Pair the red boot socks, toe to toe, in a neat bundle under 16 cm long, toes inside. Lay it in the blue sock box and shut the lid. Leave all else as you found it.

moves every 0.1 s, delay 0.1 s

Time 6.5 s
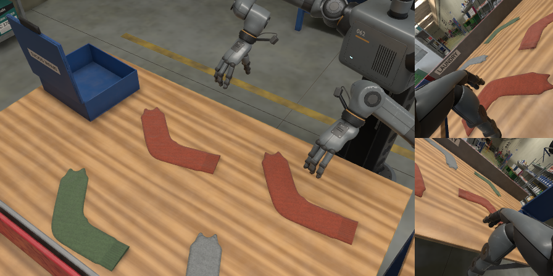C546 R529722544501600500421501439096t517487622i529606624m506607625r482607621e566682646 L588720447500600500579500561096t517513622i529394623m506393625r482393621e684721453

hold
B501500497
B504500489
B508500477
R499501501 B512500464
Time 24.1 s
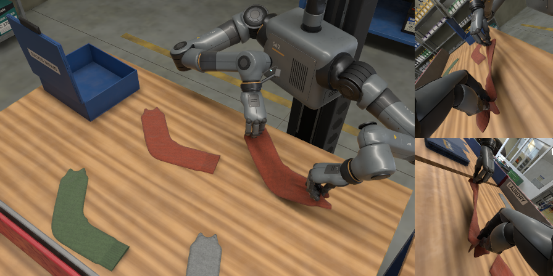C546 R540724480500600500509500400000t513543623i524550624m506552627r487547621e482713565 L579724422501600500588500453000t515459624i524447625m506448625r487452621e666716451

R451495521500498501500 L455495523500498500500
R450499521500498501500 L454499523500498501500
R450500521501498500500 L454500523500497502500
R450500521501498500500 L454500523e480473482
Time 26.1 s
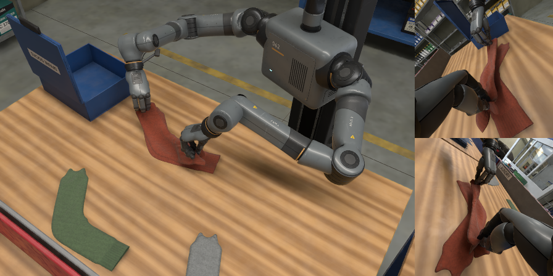C546 R449738522500600500522500403000t513544622i524549624m506553627r487547621e486713617 L493737472501600500594499465000t515459624i524447625m506448625r487452621e596711431

R513525513 L513525513
R509522509 L510521509
R505519505t509534481i498479489 L506517504t507462479i498522489m500513493
R502511504t507522489i499489495m500492494r499507501 L504510500t505474487i499513493m500505496r499494500
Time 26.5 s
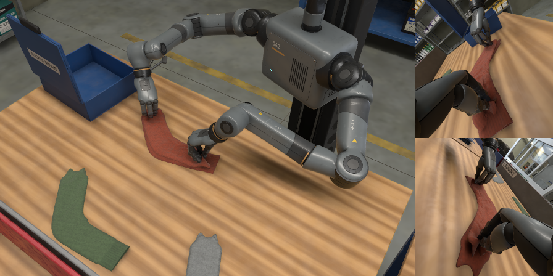C546 R453748527499600500522500403000t513544622i524549624m506553627r487547621e491716624 L498748476500600500594500465000t515459624i524447625m506448625r487452621e601717432

R500504504t504497498i501512501m500510499r499514501 L504503499t502499497i501492500m500490499r499487501
R499501505t504478502i502521501m500521500r498523501 L505500499t502518500i502482500m500486500r498478500
R499500505t504475502i502520500m500516498r499516500 L505500498t501523501i502482500m500482500r499484500
R499499504t503476501i501515499m500512498r499509499 L504500498i501486499m500487500r499492499
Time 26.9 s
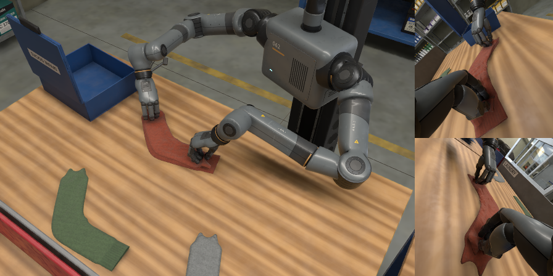C546 R453750528499600499522500403016t516533623i525564625m506567626r486566622e492717626 L500749476500600500594500465015t517467623i525435625m506436624r486435622e603718432

R499499504t502484500i501506500m500507498r500505499 L504499499t500508500i501493500m500493500r499494499
R498499505t501492500i500502500m500502500 L504499499i500497500
R499499505t499502500m500499500 L504499499i500500501r500497500
Rt499506500i500499500m500501500r500499500 Li500501500
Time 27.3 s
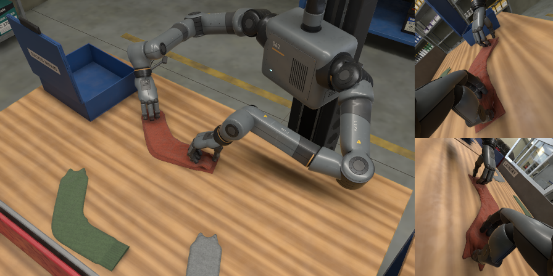C546 R453750530500600500522500403044t518514623i526573625m506575624r485573621e493716627 L501749475500600500594500465037t517480623i526426625m506427624r485427621e605718432

Rt499513499i500495499m500499500r500496500 L501500499
Rt499503500i500501500r500501500
Rt500504500i500497500m500498500r500498500
Rt501508498i500494499m500496499r500496500
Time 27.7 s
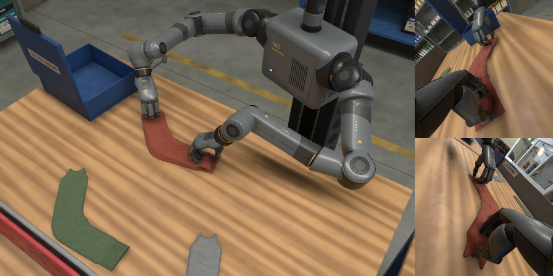C546 R453750531500600500522500403033t517523623i526571624m506574624r485572621e493716627 L502749475500600500594500465037t517480623i526427625m506427624r485427621e606718431

R500500500t501508499
Rt500504500i500497500m500497500r500496500
Rt499499501r500497500
R500499500t499497501r500497500 L500499500
R500490500m500499500r500497500 L500491500
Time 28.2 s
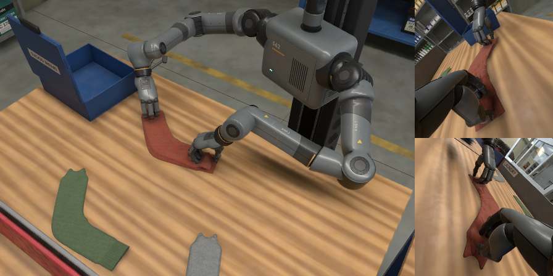C546 R453750531500600500522500403022t517529623i525566624m506570624r486566621e493716627 L502749475500600500594500465037t517480623i526427625m506427624r485427621e606718432

R500478499500499500500t500499500m500499500r500497500 L500480500t500502500i500498500m500498500r500498500
R502472489500496500500t500497500i500502500m500501500r500502500 L505472492t500506500i501493500m500493500r499493500
R506474477500492499500t500491501i501509501m500507501r499510501 L511469482500501500500t500506500
R509483463500487499500t500487501i501514501m500511501r499514500 L517475470500503500500
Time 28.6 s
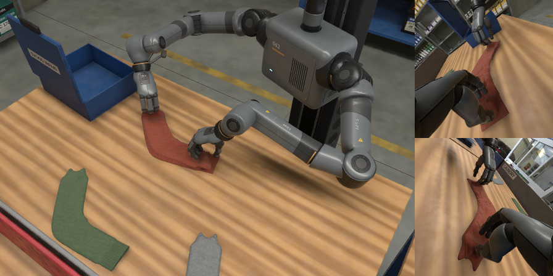C546 R453742529500600499525500403024t517527623i525566624m506569624r486563621e490714625 L502741474500600500594500465042t517482624i526424625m506424625r485424621e606714430

R510494454501483500500t500488500i501512500m500510500r499511500 L521482462501504500500i500499500
R511499451501482500500r499509499 L524487459501504500500
R511500452500483500500 L525487458500504500500
R509500461499486500500t500499500r500503500 L525487459500504499500
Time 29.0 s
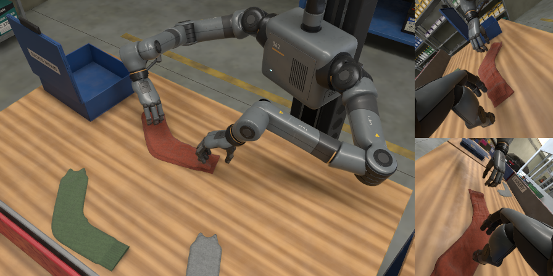C546 R457738511500600501547500412051t517513624i527580625m506580624r485578621e482715606 L511733459499600500592501460050t517486623i527420625m506420624r484420621e618707428

R507500471499489500500 L524487461500503499500
R504500484500494500500 L519489468500503499500
L514492477e513490501
L508495487500501500500
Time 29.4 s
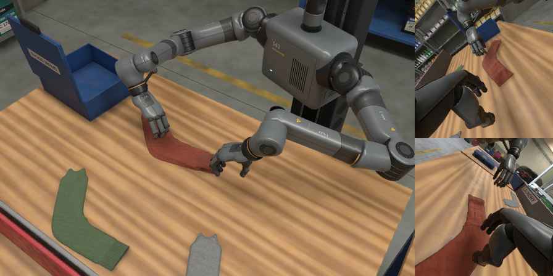C546 R460738497500600501561500421052t517512624i527581625m506581624r484581621e480714590 L521727442500600500589500455050t517486623i527420625m506420624r484420621e628702428

hold
hold
hold
R499511501
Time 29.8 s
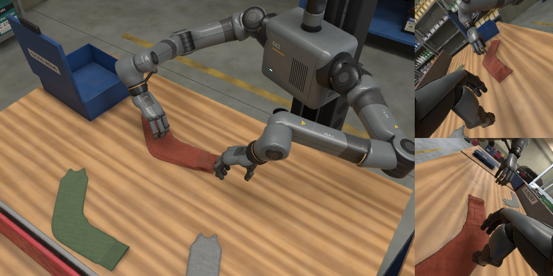C546 R460738497500600501561500421052t517512624i527581625m506581624r484581621e480714591 L523726439500600500589500454050t517486623i527420625m506420624r484420621e630700428

R498522503499500500500
R498525503
R499522501
R500519500
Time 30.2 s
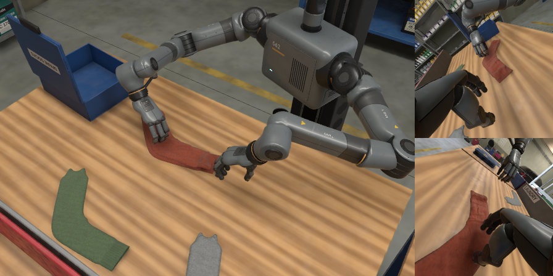C546 R459745498500600500561500421052t517512624i527581625m506581624r484581621e481718592 L523726439500600500589500454050t517486623i527420625m506420624r484420621e630700428

R500516500
R500510501 L500500500
R500504501
hold
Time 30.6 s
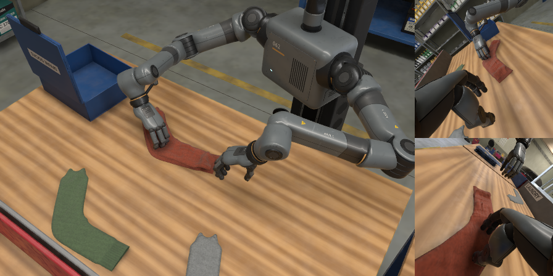C546 R459751498500600499561499421052t517512624i527580624m506581624r484581621e482720593 L523726439500600500589500454050t517486623i527420625m506420624r484420621e630700428

Rm500500501
Rt500504500i500498500m500498501r500497500
Rt500506500i500495500m500496500r500495500
Rm500495500r500495500
Ri500495500m500495500r500495500
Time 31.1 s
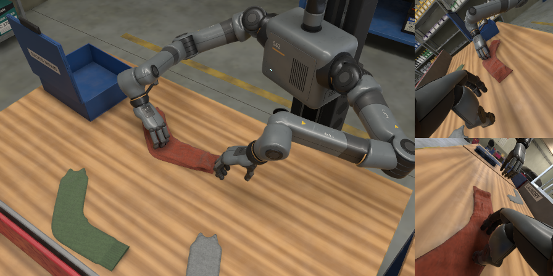C546 R459751498500600499561499421049t516513624i526579624m506580624r485578621e482720593 L523726439500600500589500454050t517486623i527420625m506420624r484420621e630700428

Rt501505500i500495500m500496500r500495500
Ri500495500m500496500r500495500
Rt500505500i500495500m500496500r500495500
Rt500505500i500495500m500496500r500495500
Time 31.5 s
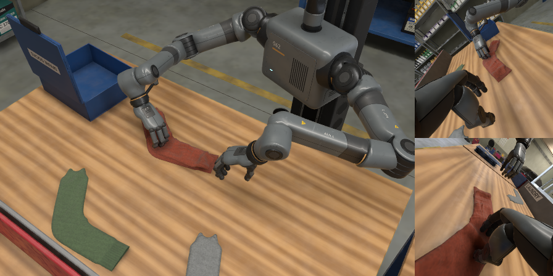C546 R459751498500600499561499421040t516517624i526574625m506574624r485571621e482720592 L523726439500600500589500454050t517486623i527420625m506420624r484420621e630700428

Rt500505500i500495500m500496501r500495500
Rt501506500i500495500m500496501r500495500
Rt501506500i500495500m500496500r500495500
Rt501506500i500495500m500495500r500495500
